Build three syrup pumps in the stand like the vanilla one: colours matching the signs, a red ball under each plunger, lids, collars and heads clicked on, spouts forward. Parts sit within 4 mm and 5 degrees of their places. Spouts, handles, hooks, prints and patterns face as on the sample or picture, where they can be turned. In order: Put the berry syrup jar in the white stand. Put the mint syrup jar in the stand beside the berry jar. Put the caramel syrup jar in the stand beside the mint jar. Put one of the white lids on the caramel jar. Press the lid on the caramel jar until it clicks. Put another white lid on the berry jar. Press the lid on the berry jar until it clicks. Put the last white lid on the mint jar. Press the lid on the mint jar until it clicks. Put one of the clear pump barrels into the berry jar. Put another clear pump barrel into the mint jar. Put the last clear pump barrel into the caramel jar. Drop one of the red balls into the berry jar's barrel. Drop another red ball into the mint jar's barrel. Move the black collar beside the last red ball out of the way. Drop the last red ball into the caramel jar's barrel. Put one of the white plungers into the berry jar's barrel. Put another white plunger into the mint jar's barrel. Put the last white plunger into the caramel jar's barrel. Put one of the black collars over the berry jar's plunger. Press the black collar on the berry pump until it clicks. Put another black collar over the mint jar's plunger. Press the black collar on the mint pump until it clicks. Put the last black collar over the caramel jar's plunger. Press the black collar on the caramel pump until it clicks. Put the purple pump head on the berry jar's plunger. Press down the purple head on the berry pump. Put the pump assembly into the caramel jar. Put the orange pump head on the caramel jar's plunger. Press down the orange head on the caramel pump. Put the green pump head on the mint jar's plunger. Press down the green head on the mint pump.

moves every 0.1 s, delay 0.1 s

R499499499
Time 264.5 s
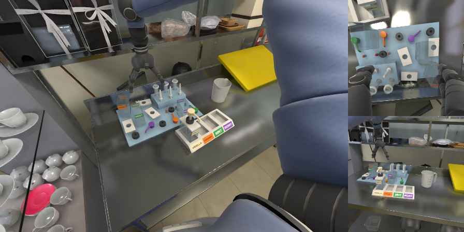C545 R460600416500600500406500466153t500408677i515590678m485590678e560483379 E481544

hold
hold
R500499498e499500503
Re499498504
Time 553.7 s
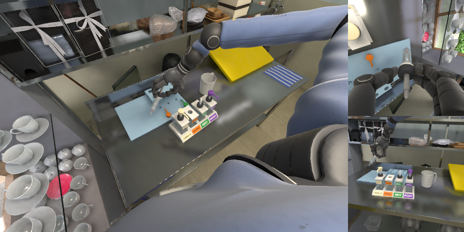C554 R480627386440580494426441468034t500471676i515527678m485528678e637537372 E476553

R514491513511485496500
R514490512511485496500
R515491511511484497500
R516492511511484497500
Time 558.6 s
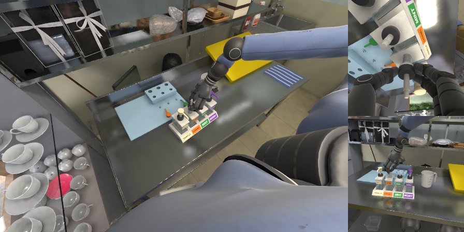C554 R524652387459591494512499401034t500471676i515527678m485528678e656541354 E476553

R500517498
R500512499e500509500
R499508499e501512499
hold
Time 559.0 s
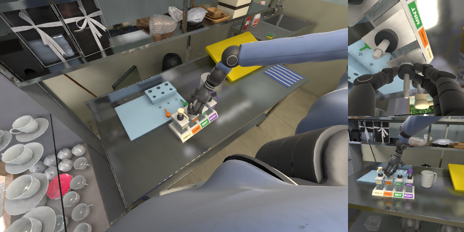C554 R524660387459591494512499401034t500471676i515527678m485528678e655544355 E476553

hold
hold
Rt500507498i500493498m500495499
Rt500503500i500498500m500498500
Rt500499500i500501500m500501500
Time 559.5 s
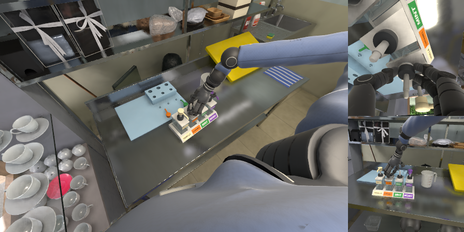C554 R524661388459591494512499401034t500471676i515527678m485527678e655546356 E476553

Rt500498500i500502500m500502500
Rt500497499i500504500m500504500
Rt500497499i500505500m500505500
R500499498t500495500i500508501m500505500
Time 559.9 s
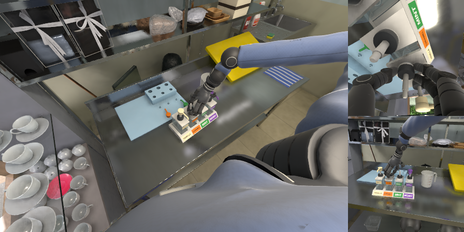C554 R524661388459591494512499401038t500468677i515528677m485529678e655546356 E476553

Ri500509501
Rt500498500i500508501m500502500
Ri500508501
hold
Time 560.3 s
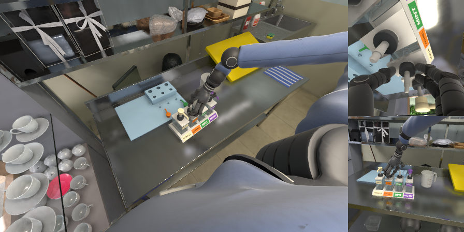C554 R524661388459591494512499401048t500464677i515534677m485534678e655546355 E476553

hold
R499493498t500496500i500509501m500505500
R499484498i500509501
R499469499i500503500
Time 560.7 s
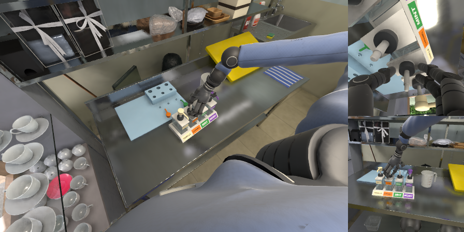C554 R524660387459591494512499401054t500462676i515541678m485536678e655546355 E476553

R499458499i500498500
R497456499i500496500
R492461500500499499500e497488502
R482469505501497498500e485484515
